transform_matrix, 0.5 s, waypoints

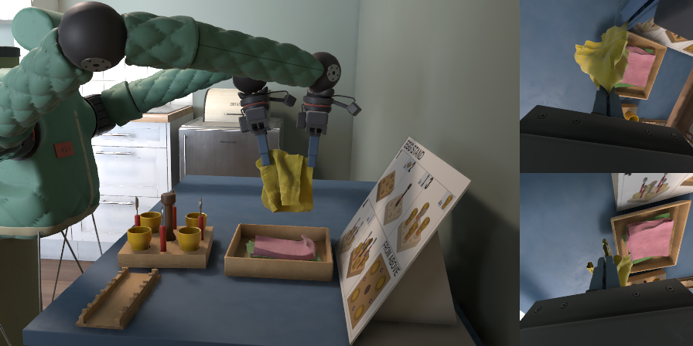R 868 -129 193, -6 -1 -100, 13 -99 0, 2. L 761 -141 190, 25 -17 -95, 13 -97 21, 2. Base. Camera 994 -1276 419, -21 95 -22, 98 22 2
right matrix: 0.989 0.132 -0.062 0.868 0.131 -0.991 -0.010 -0.129 -0.063 0.001 -0.998 0.193; gripper: 0.002
left matrix: 0.960 0.131 0.246 0.761 0.176 -0.969 -0.171 -0.141 0.216 0.208 -0.954 0.190; gripper: 0.002
base: 0.000 0.000 0.000

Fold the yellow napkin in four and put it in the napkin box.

right matrix: 0.993 0.102 -0.057 0.878 0.102 -0.995 -0.005 -0.196 -0.057 -0.001 -0.998 0.194; gripper: 0.005
left matrix: 0.957 0.131 0.259 0.770 0.194 -0.952 -0.235 -0.208 0.216 0.275 -0.937 0.191; gripper: 0.000
